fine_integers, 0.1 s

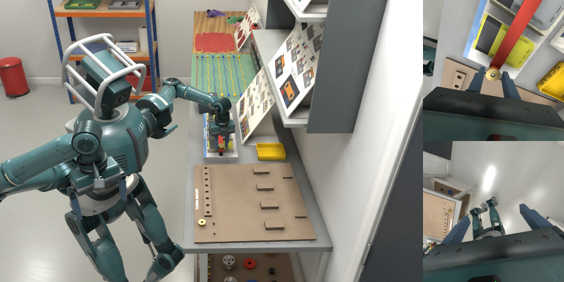R 349 -305 402, 0 0 -100, -30 -96 0, 110. L 187 480 84, 0 0 -100, 63 78 0, 37. Base. Camera 998 -727 1094, -48 67 -56, 81 59 1
34851,-30539,40237,-31049,4708,-27,11000,18733,47956,8391,10421,29627,50,3725,0,0,0

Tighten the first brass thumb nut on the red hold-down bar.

34859,-30534,40193,-31050,4713,-25,11000,18694,48001,8373,9768,29847,49,3725,3,4,-1
